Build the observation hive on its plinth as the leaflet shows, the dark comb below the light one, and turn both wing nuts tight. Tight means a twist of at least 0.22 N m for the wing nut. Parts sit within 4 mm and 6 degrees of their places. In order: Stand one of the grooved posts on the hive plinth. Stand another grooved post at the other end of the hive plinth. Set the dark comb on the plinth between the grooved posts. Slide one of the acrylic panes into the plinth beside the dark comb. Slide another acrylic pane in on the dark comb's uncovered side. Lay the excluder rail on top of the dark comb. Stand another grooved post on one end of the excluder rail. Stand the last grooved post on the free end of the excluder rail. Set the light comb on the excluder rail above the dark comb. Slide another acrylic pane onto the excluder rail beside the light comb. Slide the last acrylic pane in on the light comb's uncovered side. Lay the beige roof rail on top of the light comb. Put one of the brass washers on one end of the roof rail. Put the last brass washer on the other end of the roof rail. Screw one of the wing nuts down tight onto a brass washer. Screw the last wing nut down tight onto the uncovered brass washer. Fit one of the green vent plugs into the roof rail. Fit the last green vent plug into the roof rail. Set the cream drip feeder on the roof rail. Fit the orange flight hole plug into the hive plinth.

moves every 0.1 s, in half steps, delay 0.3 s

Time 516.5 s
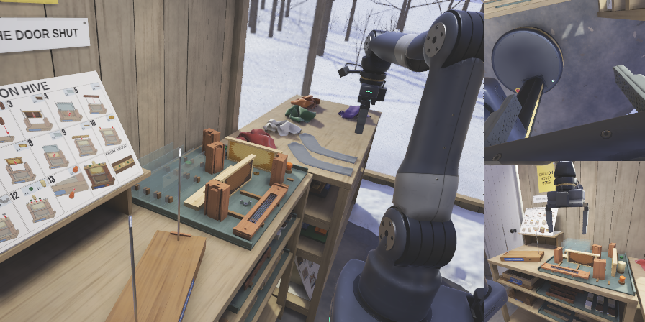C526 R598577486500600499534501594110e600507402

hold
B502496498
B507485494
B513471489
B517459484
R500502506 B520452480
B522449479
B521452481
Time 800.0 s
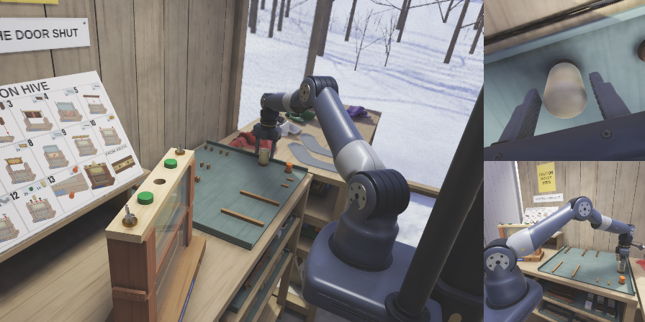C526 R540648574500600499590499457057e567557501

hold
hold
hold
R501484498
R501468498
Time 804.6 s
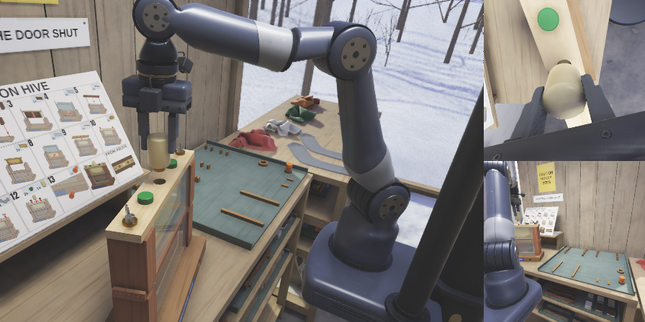C526 R471568394501600501599499489041e553516414

hold
hold
R503498503
R504498506
R504498506
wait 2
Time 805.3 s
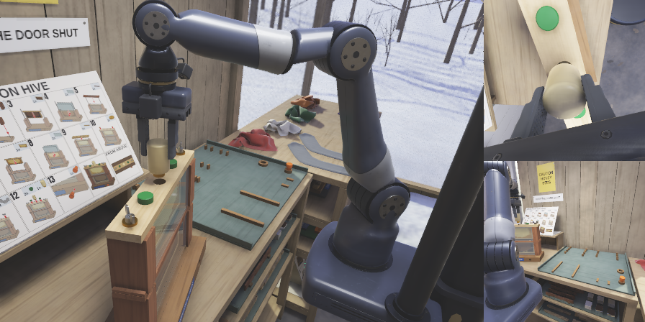C526 R471571394501600501599499489041e553516414

R501504503
R503508503
R504510501
R502508501
R502510501
R503512503
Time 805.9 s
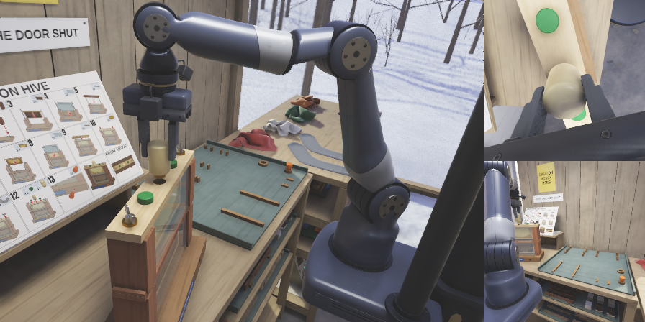C526 R471572395501600501599499489041e553516414

R503512503
R501512503
R502510501
R504508501
hold
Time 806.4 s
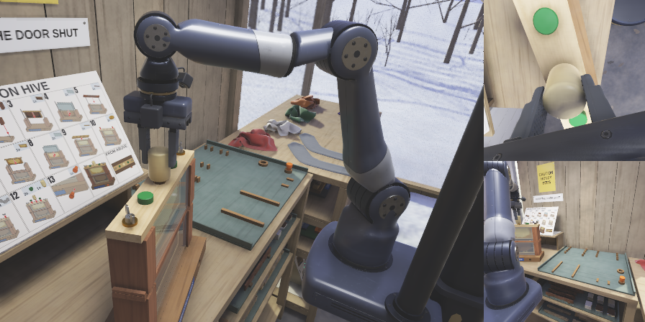C526 R471576395501600501599499489041e554516414

hold
R501500503500500500514
hold
hold
hold
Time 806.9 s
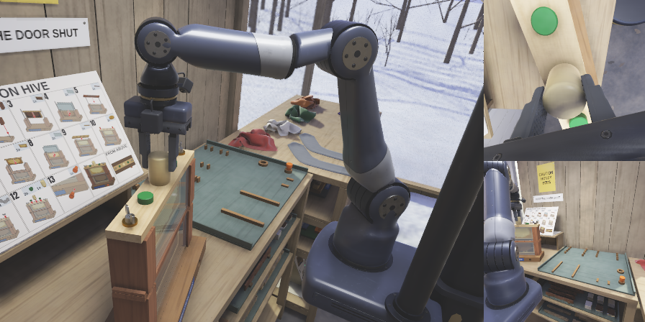C526 R471578395501600501599499489041e554516414

hold
hold
R504480501
R504460501
R502446501500498500500
R503446503498496499500
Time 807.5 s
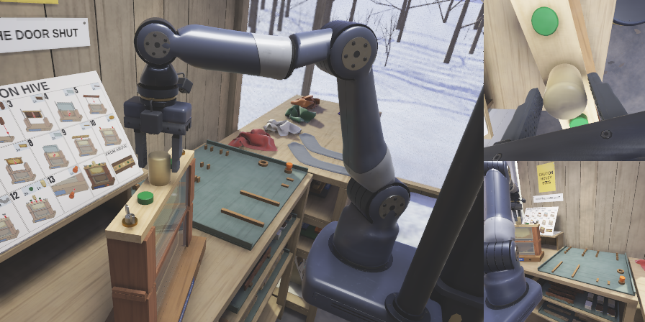C526 R471577395501600501599499489055e553516414

R511462510496490501500
R522480521494484500500
R545492541489472500500
R566502559485458499489
R586508575484448499500
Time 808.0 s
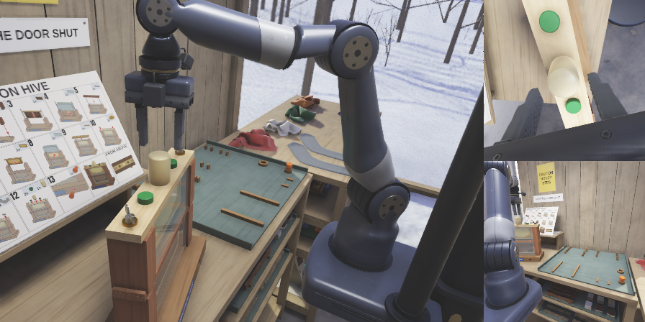C526 R473566396501600499600499495055e554516415

R592512581482444496500
R595512586482442492500
R597512587482442490500
R599514587483442488500
R600514590486440487500
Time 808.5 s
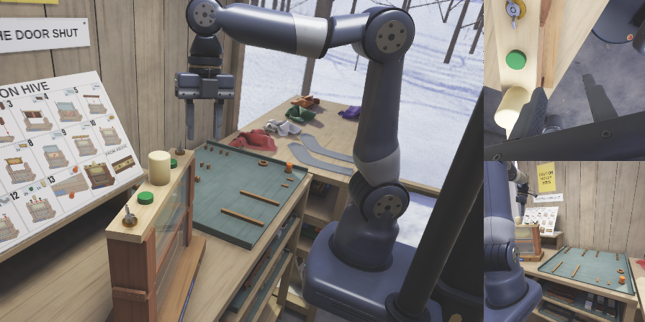C526 R493567414506599485592500538044e572509423

R598514589488440485500
R597514591490442482500
R597518598490440480500
R590524599494442481500
R581530602496442480500
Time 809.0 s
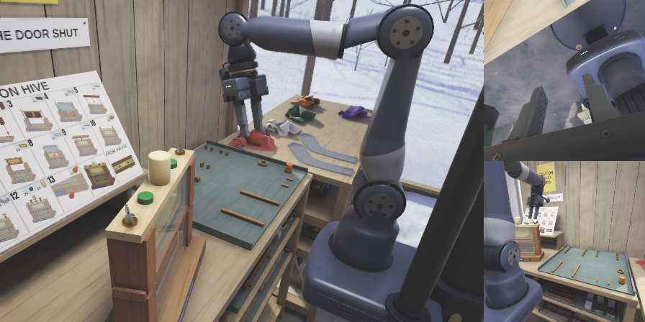C526 R520571438528594479558501581044e584506427

R574538609499442478500
R562546613501444479500
R553552616503444480500
R544558617505446480500
R536562616507448481500
